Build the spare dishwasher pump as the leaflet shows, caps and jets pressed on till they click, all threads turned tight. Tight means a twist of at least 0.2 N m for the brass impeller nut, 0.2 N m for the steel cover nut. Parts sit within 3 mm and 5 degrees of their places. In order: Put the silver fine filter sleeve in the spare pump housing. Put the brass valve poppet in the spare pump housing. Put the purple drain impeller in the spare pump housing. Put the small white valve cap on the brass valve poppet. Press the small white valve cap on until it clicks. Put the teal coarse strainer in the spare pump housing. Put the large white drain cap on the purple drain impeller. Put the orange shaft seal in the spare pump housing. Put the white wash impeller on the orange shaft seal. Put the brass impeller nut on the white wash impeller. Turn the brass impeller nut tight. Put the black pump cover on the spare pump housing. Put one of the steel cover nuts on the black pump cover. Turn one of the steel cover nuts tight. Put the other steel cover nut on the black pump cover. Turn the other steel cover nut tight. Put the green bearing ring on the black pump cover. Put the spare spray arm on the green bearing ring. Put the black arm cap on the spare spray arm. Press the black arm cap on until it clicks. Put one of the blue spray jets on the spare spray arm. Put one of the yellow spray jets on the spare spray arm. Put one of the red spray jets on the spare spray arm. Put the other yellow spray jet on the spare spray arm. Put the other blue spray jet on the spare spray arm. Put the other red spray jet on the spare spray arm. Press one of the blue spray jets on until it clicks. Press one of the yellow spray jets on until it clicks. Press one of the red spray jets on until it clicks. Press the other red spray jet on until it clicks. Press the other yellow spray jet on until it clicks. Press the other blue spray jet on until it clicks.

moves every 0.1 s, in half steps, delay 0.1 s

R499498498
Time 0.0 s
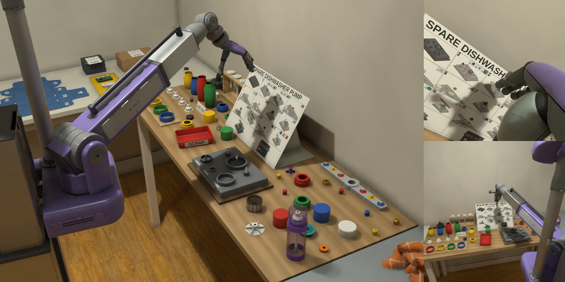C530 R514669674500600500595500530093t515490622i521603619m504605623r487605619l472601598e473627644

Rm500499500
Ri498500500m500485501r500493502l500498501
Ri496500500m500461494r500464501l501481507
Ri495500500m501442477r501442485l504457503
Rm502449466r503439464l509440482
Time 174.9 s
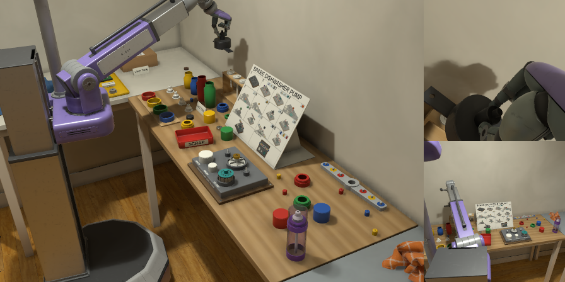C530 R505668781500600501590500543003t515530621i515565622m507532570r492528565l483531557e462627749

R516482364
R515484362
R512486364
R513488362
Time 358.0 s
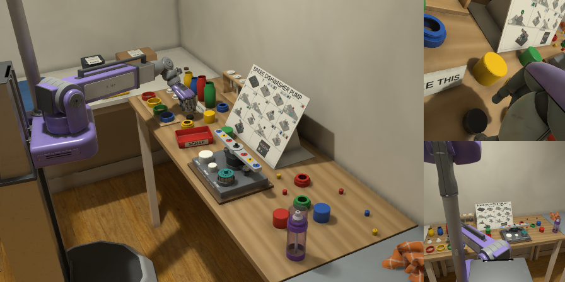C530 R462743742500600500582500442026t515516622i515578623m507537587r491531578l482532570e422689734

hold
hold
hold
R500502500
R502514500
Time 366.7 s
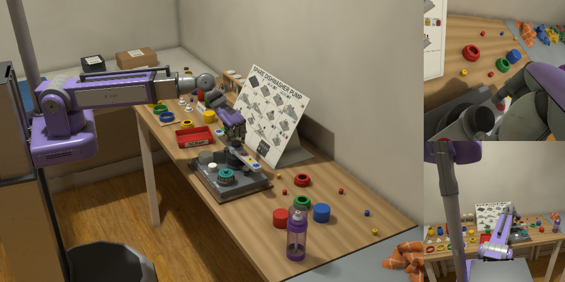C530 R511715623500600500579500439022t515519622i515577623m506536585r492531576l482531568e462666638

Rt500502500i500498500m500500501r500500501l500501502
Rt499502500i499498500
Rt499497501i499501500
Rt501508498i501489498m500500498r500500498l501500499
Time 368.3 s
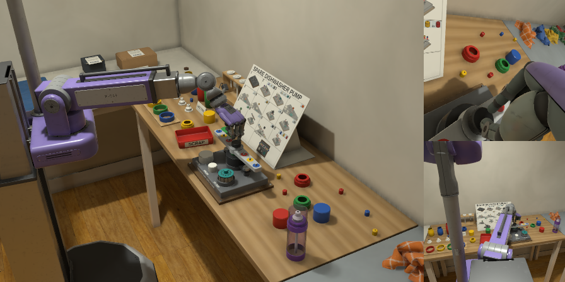C530 R511715623500600500579500439000t516542619i517554620m506535585r492531577l482532569e462666638

Rm500501502l500501502
hold
hold
hold
R498502498
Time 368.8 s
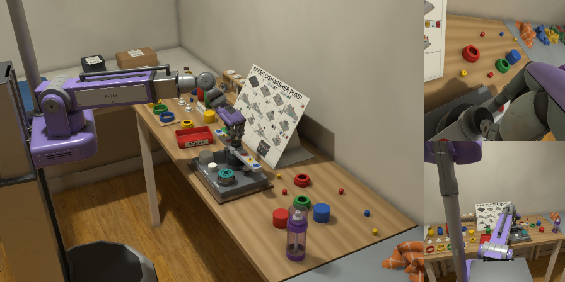C530 R511715623500600500579500439000t515534622i516562622m506536587r492531578l482532570e462666638

R498506498
R498508498
R498508498
R498508500
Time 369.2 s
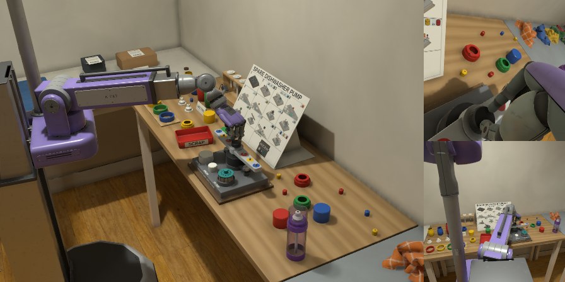C530 R511716623500600500579500439001t515534622i516562622m506536587r492531578l482532570e462667638

R498510500
R500512500
R500516498t500499501i500499500
R500518498
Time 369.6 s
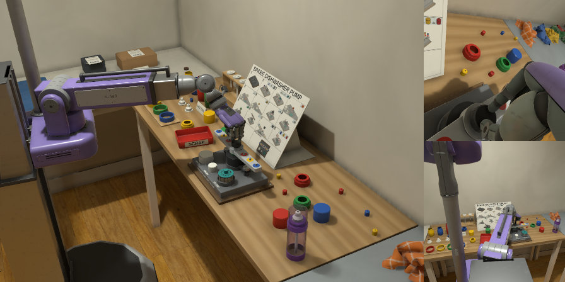C530 R511717623500600500579500439000t515534621i516562622m506536587r492531578l482532570e462668638

R500520498
R502524498
R502526498
R502528498i500498500
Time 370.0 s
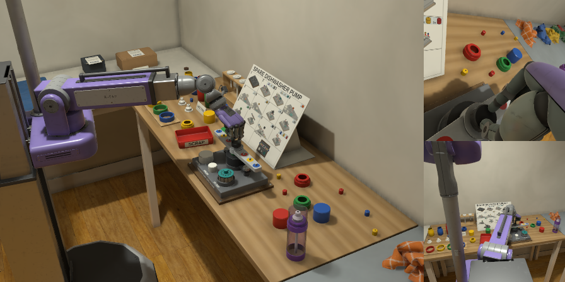C530 R511717623500600501579500439000t515535621i516563622m506536587r492531578l482532570e462668638

Rt500501500i501496499m500499498r500499498l501500499
Rm500499497r500499497l501499498
Rm500498496r500499496l501499497
Rt500500501m500499497
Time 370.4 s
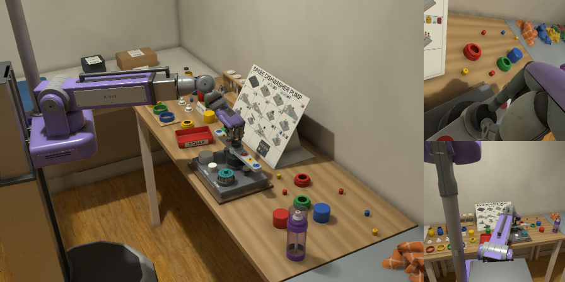C530 R511717623500600501579501439000t515536619i516564622m506535584r492530576l482531568e462668638

R503522497
R503516497
R502506498
R502498498
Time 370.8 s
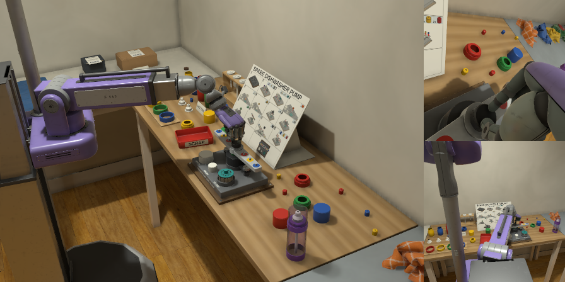C530 R511717623500600501579501439000t516535620i516562622m506535582r492530574l482531567e462668638

R502490498t500499501i500498500r500500499
R500484498t500496501i499504501m500500501r500500501l500501502
R498484500t500492501i499509501m500501504r499501503
Rt500491501i499509501l500501502
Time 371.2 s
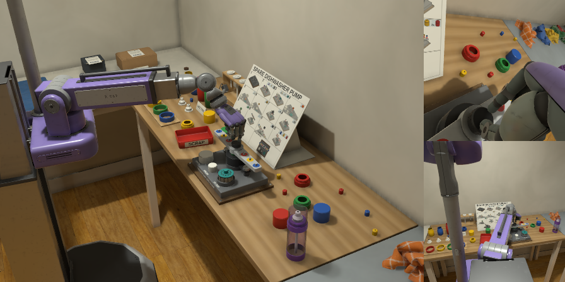C530 R511715623500600500579500439003t515531621i516564622m506535584r492530576l482532568e462666638

Rl500501502
Rr500500501
hold
R500498502t500501500i500499500
R494492519l500500501
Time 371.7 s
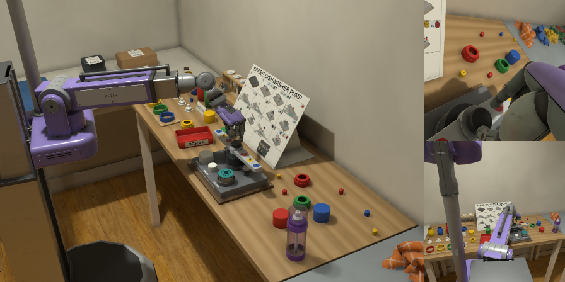C530 R511714623500600500579500439012t515525622i515570623m506536586r491531578l482533569e462666638

R486486544500502500500
R475490577500504500500
R468500602500506500500
R462508619500506500500l501500501
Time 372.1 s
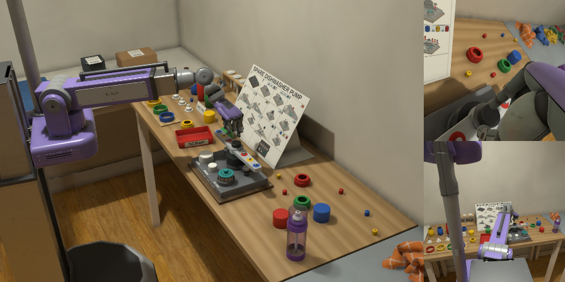C530 R508713634500600500578500437011t515526622i515569623m506536586r491531578l481532570e458665650

R461510625500506500500t500499500i500501500
R461510623500506500500
R463510625502506500500
R463512625502506500500
